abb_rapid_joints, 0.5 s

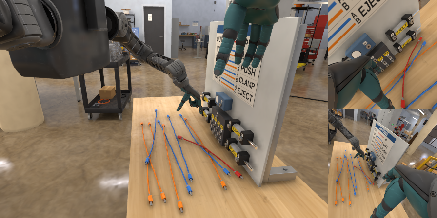R joints 107 62 -94 95 -53 75 148, 512 -243 513, -17 7 -98, 39 92 0, 96, tips 15 -12 123, 21 106 124, 4 106 125, -13 107 122. L joints -4 64 -26 131 23 -76 64, 387 308 180, -14 2 -99, -96 -24 13, 72, tips 15 12 123, 15 -106 124, 6 -44 74, -10 -40 67. Torso joints 570. Base. Camera 478 -629 575, -22 90 -38, 97 24 0
T_ROB_R: MoveAbsJ [107.1,62.2,-94.0,94.6,-52.9,74.5,148.1], vmax, fine, tool0;
T_ROB_R: g_MoveTo 96.0;
T_ROB_R: Set_thumb [15.0,-12.1,123.1];
T_ROB_R: Set_index [21.1,105.7,124.2];
T_ROB_R: Set_middle [4.0,106.3,125.3];
T_ROB_R: Set_ring [-12.5,106.7,121.6];
T_ROB_L: MoveAbsJ [-4.0,64.4,-26.0,131.0,23.5,-75.6,64.3], vmax, fine, tool0;
T_ROB_L: g_MoveTo 71.9;
T_ROB_L: Set_thumb [15.1,12.3,123.0];
T_ROB_L: Set_index [15.3,-105.6,123.7];
T_ROB_L: Set_middle [6.1,-43.7,74.4];
T_ROB_L: Set_ring [-10.2,-40.4,66.5];
Set_torso [569.8];
Set_base [0.0,0.0,0.0];

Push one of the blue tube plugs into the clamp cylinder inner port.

T_ROB_R: MoveAbsJ [107.0,62.2,-94.0,94.7,-52.9,74.4,148.1], vmax, fine, tool0;
T_ROB_R: Set_thumb [14.9,-12.0,123.1];
T_ROB_L: MoveAbsJ [-21.9,46.1,-16.2,131.9,0.2,-82.9,82.3], vmax, fine, tool0;
T_ROB_L: g_MoveTo 71.8;
T_ROB_L: Set_thumb [15.0,12.0,123.1];
T_ROB_L: Set_index [15.4,-105.7,124.1];
T_ROB_L: Set_middle [5.7,-43.1,74.7];
T_ROB_L: Set_ring [-10.2,-40.4,66.4];
Set_torso [571.1];
